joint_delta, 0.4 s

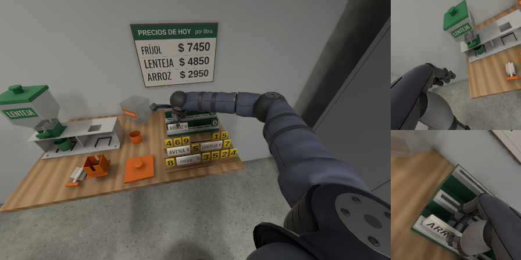R joints 87 42 -95 83 -127 68 -110, 677 -266 876, 0 -2 -100, 94 -33 1, 8, tips 15 35 124, 24 58 125, 6 58 125, -10 42 56, -22 42 51. L joints -11 120 31 107 104 -65 33, 498 354 1146, 0 0 -100, -100 0 0, 96, tips 15 12 123, 21 -106 124, 4 -106 125, -13 -107 122, -28 -104 102. Torso joints 625. Base. Head -31 41. Camera 123 -43 1345, 65 -39 -65, -51 -86 0

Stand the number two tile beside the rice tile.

R502500501500502502499509t500495500i500505500m500504500r500499506l501498505 B500500500
